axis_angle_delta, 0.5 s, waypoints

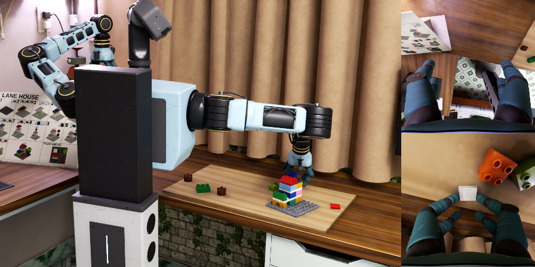R 526 -405 786, 33 7 -94, -19 98 0, 28, tips 19 -23 131, 19 22 131, -19 21 131, -19 -21 130. L 452 349 1106, 0 0 -100, 0 -100 0, 112, tips 19 66 131, 19 -66 131, -19 -66 131, -19 66 131. Base. Camera -1283 -651 1453, 91 32 -27, 33 -94 1

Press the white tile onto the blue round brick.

right position: 0.0 0.0 -0.2; gripper: 2.0; thumb: 0.0 0.4 0.0; index: 0.0 -0.4 0.0; middle: 0.0 -0.3 0.1; ring: 0.0 0.3 0.1
left position: 0.0 0.0 0.0; rotation: -0.29 -0.95 0.10 0.1
base: 0.0 0.0 0.0
